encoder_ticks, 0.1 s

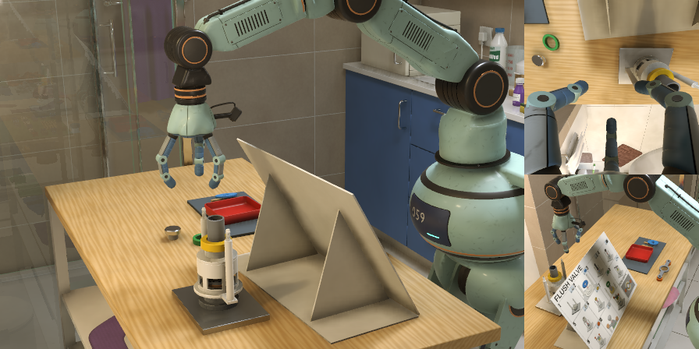R joints -1 45 59 0 71 -59, 640 6 226, 0 -1 -100, 50 87 -1, 76, tips 0 -46 146, 40 23 146, -40 23 147. Torso joints 312. Base. Camera 1096 1405 695, -37 -88 -30, -92 40 -2
2040,2562,2714,2043,2860,1373,76,0,-46,146,40,23,146,-40,23,147,312,0,0,2048

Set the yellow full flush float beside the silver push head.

1980,2580,2695,2041,2860,1433,77,0,-47,146,40,23,146,-40,23,147,312,0,0,2048
